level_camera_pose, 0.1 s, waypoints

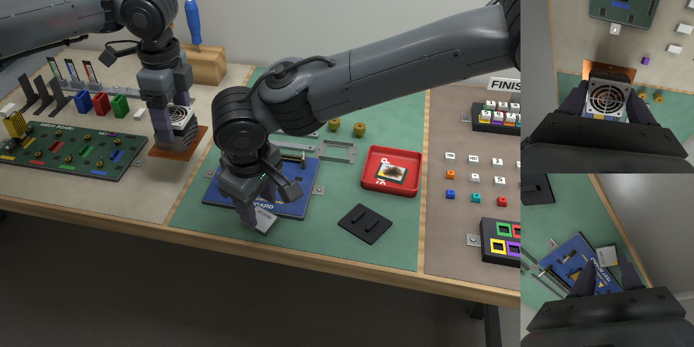R -36 558 534, 6 98 20, -60 19 -78, 43. L -184 491 688, 0 100 0, 28 0 96, 68. Base. Camera 608, -4 67 74, 100 6 0
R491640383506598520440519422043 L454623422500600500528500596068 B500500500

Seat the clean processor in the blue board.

R491641384505598519440519422043 L454623422500600500527500596061
